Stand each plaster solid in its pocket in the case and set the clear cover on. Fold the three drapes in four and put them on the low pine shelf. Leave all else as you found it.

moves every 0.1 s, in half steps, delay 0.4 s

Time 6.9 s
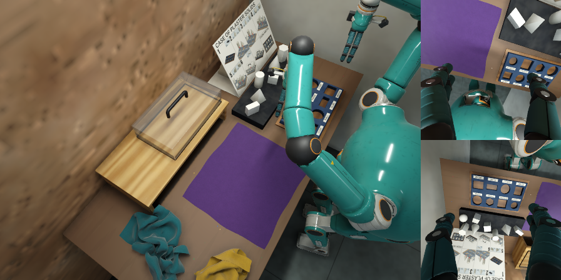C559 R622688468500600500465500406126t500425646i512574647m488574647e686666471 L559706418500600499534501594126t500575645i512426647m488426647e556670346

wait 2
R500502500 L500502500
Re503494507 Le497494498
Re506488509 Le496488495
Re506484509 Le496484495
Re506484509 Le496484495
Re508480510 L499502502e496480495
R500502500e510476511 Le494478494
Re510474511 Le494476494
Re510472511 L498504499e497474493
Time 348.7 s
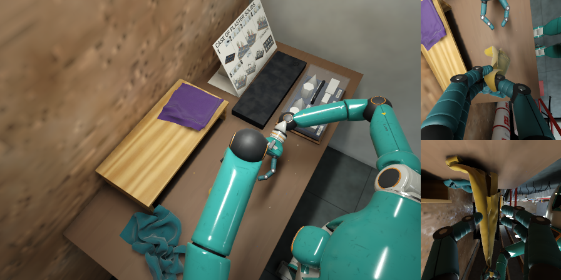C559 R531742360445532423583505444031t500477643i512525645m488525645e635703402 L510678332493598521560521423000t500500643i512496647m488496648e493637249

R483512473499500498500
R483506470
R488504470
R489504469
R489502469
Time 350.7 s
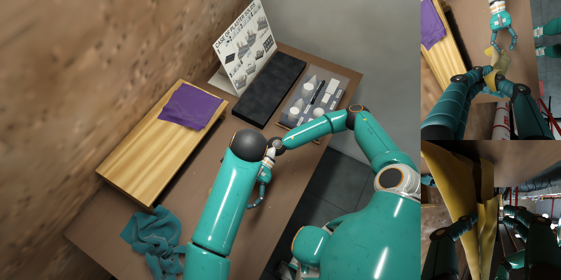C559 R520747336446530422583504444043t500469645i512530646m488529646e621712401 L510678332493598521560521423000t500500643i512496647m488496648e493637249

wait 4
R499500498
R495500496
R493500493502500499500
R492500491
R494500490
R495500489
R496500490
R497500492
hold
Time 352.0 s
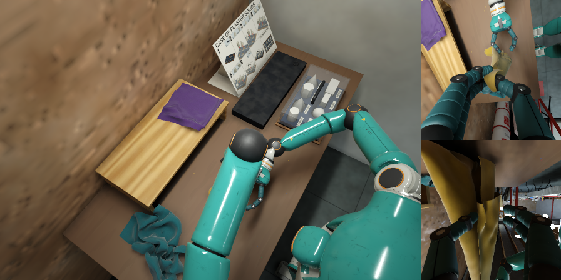C559 R519747335446531422583504444043t500469645i512530646m488529646e619712401 L510678332493598521560521423000t500500643i512496647m488496648e493637249

hold
hold
hold
hold
R497500502
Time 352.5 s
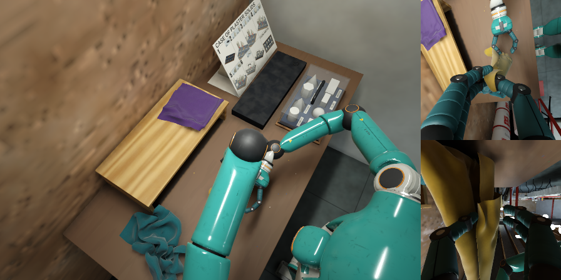C559 R518747333446531422583504444043t500469645i512530646m488529646e618712401 L510678332493598521560521423000t500500643i512496647m488496648e493637249

R496500505
R494500506
R493500507
R493500507
R491500508498500501500
R493500507
R496500505
hold
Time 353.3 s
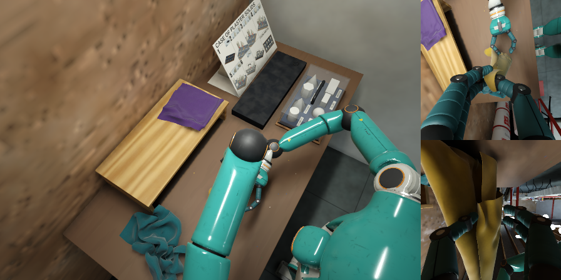C559 R516747334446531422583504444043t500469645i512530646m488529646e617712401 L510678332493598521560521423000t500500643i512496647m488496648e493637249

hold
hold
hold
R501500502t500504500i500495500m500495500
R502500503
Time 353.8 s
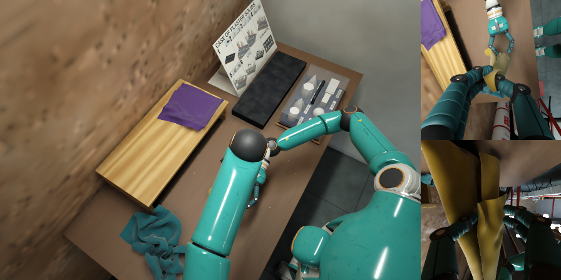C559 R515747336446530422583504444043t500469645i512530646m488529646e616713400 L510678332493598521560521423000t500500643i512496647m488496648e493637249

R502502506t500504500i500495500
R502502506503500501500t500504500i500495500m500495500
R502500503t500504500i500495500m500495500
R501498502t500504500i500495500
R501500502t500504500i500495500m500495500
Rt500504500i500495500m500495500
Rt500504500i500495500
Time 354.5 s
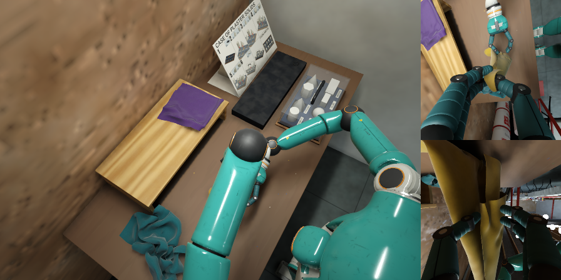C559 R515747337446531422583505444032t500474645i512523646m488523646e617713400 L510678332493598521560521423000t500500643i512496647m488496648e493637249

Rt500504500i500495500m500495500
Rt500504500i500495500m500495500
Rt500504500i500495500m500495500
Rt500504500i500495500m500495500
Rt500504500i500495500m500495500
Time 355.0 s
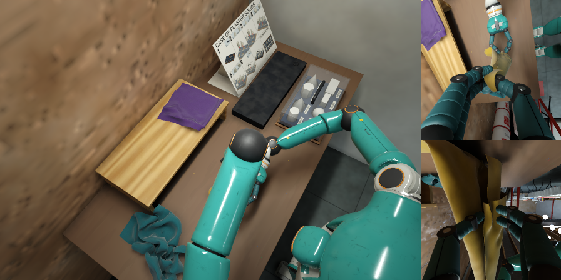C559 R515747337446531422583505444019t500480645i512516646m488517646e617712401 L510678332493598521560521423000t500500643i512496647m488496648e493637249

Rt500504500i500495500m500495500
Rt500505500i500495500m500494499
Rt500505500i500495500m500493499
Rt500501500i500495500m500496499
Rt500501499i500495500
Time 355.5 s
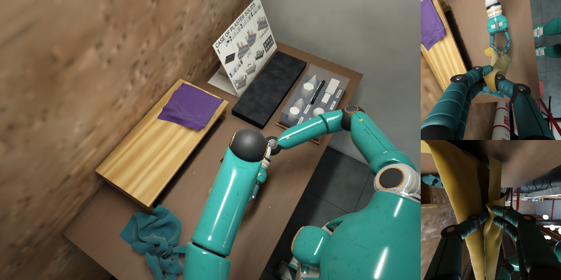C559 R515747337446531422583505444008t500485645i512509647m488512647e617712401 L510678332493598521560521423000t500500643i512496647m488496648e493637249

Rt500512495i500494497m500488495
Rt500522490i500488493m500481491
Rt500528485i500484490m500475488
Rt500521488m500482491
hold
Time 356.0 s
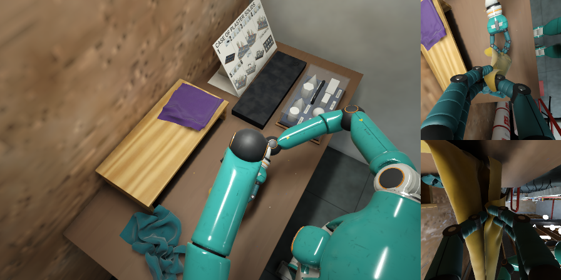C559 R515747337446531422583505444004t500485646i512502647m488512648e617712401 L510678332493598521560521423000t500500643i512496647m488496648e493637249

hold
hold
hold
hold
R504498507
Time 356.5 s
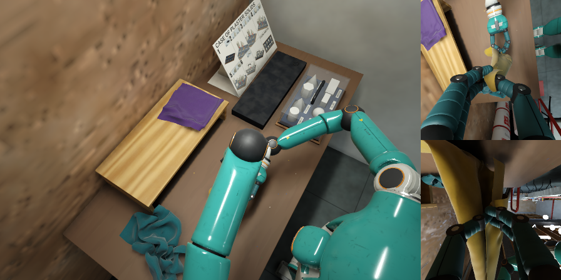C559 R515747337446531422583505444000t500494643i512498644m488505646e617712401 L510678332493598521560521423000t500500643i512496647m488496648e493637249

R509496513
R515492519502500499500
R518490524
R520490528502500499500
R520490528
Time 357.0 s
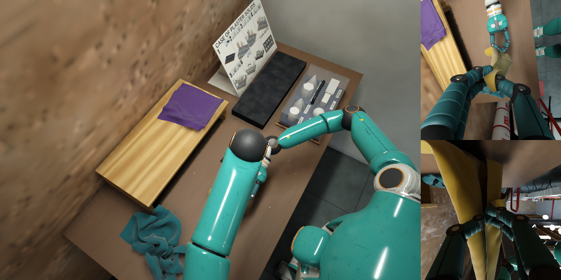C559 R516747338446531422583505444000t500494643i512498644m488505646e618712401 L510678332493598521560521423000t500500643i512496647m488496648e493637249

R519490526502500499500
R519492526
R514492522
R510494515502500499500e512482504
R505496508
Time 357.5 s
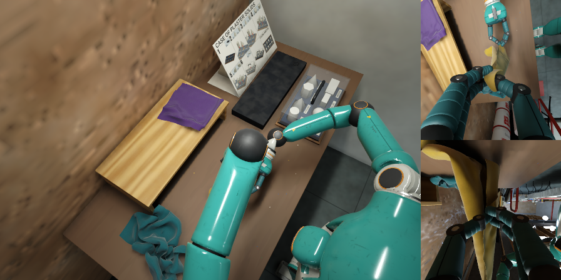C559 R521745344446533422583505444000t500494643i512498644m488505646e624708402 L510678332493598521560521423000t500500643i512496647m488496648e493637249

hold
R500502500
hold
hold
hold
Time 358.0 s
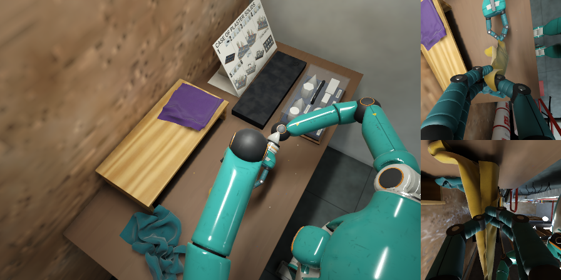C559 R524743349446534423583505444000t500495643i512498644m488505646e627704403 L510678332493598521560521423000t500500643i512496647m488496648e493637249

hold
hold
hold
hold
hold
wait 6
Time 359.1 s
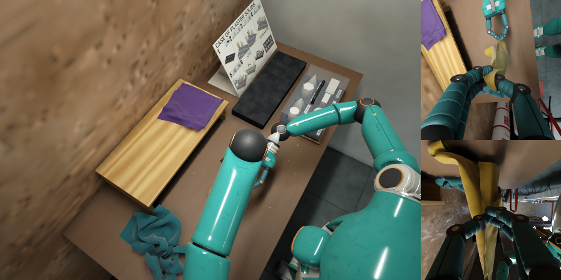C559 R524743349446534423583505444000t500495643i512498644m488505646e627705403 L510678332493598521560521423000t500500643i512496647m488496648e493637249

hold
hold
hold
hold
hold
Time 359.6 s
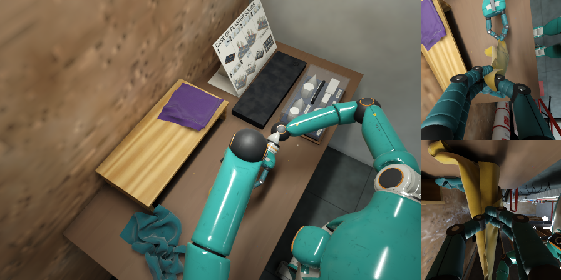C559 R524743349446534423583505444000t500495643i512498644m488505646e627705403 L510678332493598521560521423000t500500643i512496647m488496648e493637249

hold
hold
hold
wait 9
Rm500481490
hold
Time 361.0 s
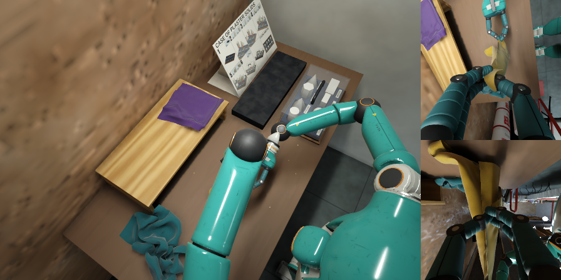C559 R524743349446534423583505444000t500495643i512498644m488505646e627705403 L510678332493598521560521423000t500500643i512496647m488496648e493637249

hold
hold
R501494502501502502500 L499496498500492500500
R502488503503502501500 L497492499501484497500
R502482506506502498500 L496488498501478494500
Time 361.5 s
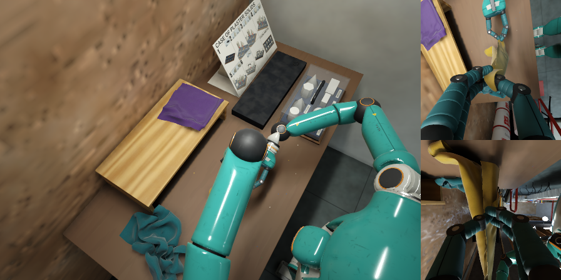C559 R524743349446534423583505444000t500495643i512498644m488505647e627705403 L510678332493598521560521423000t500500643i512496647m488496648e493637249

R501478509506502498500 L495486496503472493500
R504476510506500498500 L494484494503468493500
R504474510506500498500 L494484494503468493500
R504476510506502498500 L495484496503468493500
R503476508505502497500 L495484496502466492500
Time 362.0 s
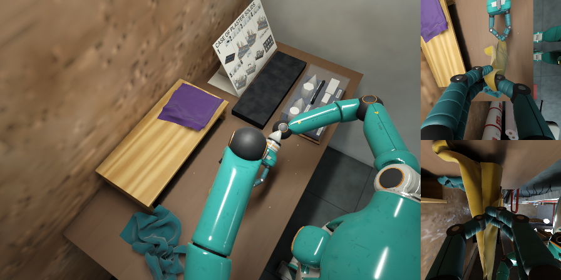C559 R524740351445537425582507443000t500495643i512498644m488505647e628702403 L509676331493598520571519432000t500500643i512495647m488496648e493636249

R501474509508502497500 L494484494502466492500
R502476511508500497500 L494484494503468493500
R504476510506500498500 L494484494503468493500e509484492
R504476510506502498500 L495484496503468493500
R504476510506502498500 L497484495503468493500
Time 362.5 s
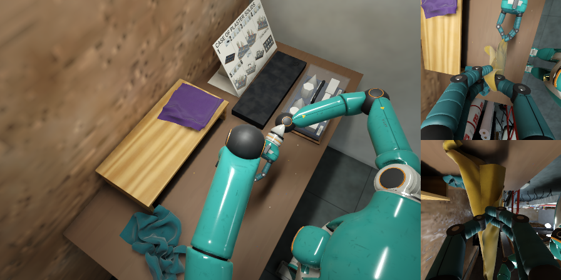C559 R525733353445542428581508442000t500495643i512498644m488506647e630694405 L508672330493598521590515458000t500500643i512495647m488497647e494633248

R504478510506502498500 L494486494502468492500
R502476511506502498500 L492486495502468492500
R502476511506500498500 L494486494503466493500
R504476510508500497500 L494488494503466493500
R505476511508502497500 L494490494503468493500
